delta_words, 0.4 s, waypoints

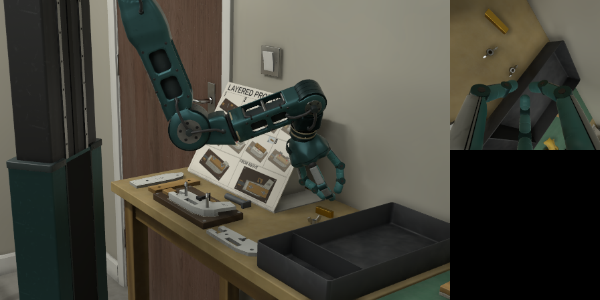R 249 499 1406, 49 87 -1, 67 -38 -64, 21, tips 0 -24 151, 14 8 151, -15 8 151. Base. Camera 607, 0 27 96, 100 -1 0

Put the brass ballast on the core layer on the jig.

R right 15 down 1 near 2 tipnear 17 ccw 30 tipright 10 open 7t500502501i505503502m495503502 B500500500
